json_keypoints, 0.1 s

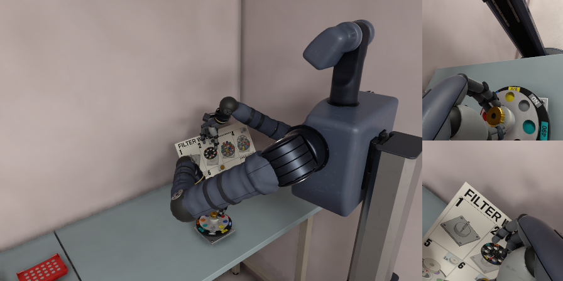R 631 -80 266, -1 0 -100, 100 -8 0, 40, tips 15 9 124, 15 84 125, 7 43 74, -10 40 66, -22 39 59. L 453 92 85, 0 0 -100, 86 52 0, 23, tips 16 -29 124, 25 -67 125, 7 -68 125, -10 -42 56, -21 -42 51. Camera -285 845 891, 63 -65 -42, -72 -69 -3
{"right": {"points": [631.4, -80.4, 386.4, 601.0, -78.0, 266.6, 660.6, -83.0, 266.3], "thumb": [14.9, 9.1, 124.4], "index": [14.9, 84.3, 125.1], "middle": [6.5, 43.4, 74.1], "ring": [-9.7, 40.0, 66.1], "little": [-21.5, 39.3, 59.1]}, "left": {"points": [452.8, 91.5, 205.5, 471.4, 102.9, 85.5, 434.5, 80.5, 85.5], "thumb": [15.8, -29.4, 124.0], "index": [24.5, -67.2, 125.0], "middle": [6.5, -67.9, 125.0], "ring": [-9.6, -41.6, 56.5], "little": [-21.4, -41.8, 51.5]}}

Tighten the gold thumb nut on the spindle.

{"right": {"points": [631.0, -79.9, 386.9, 600.6, -77.5, 267.0, 660.1, -82.5, 266.8], "thumb": [15.0, 9.7, 124.4], "index": [14.9, 84.5, 125.1], "middle": [6.6, 43.5, 73.7], "ring": [-9.8, 40.0, 65.9], "little": [-21.3, 39.3, 58.8]}, "left": {"points": [453.0, 91.1, 205.9, 474.1, 101.2, 86.0, 431.8, 81.4, 85.9], "thumb": [15.9, -26.8, 124.1], "index": [24.5, -69.6, 125.0], "middle": [6.5, -70.2, 125.0], "ring": [-9.6, -40.5, 57.5], "little": [-21.2, -41.2, 52.0]}}
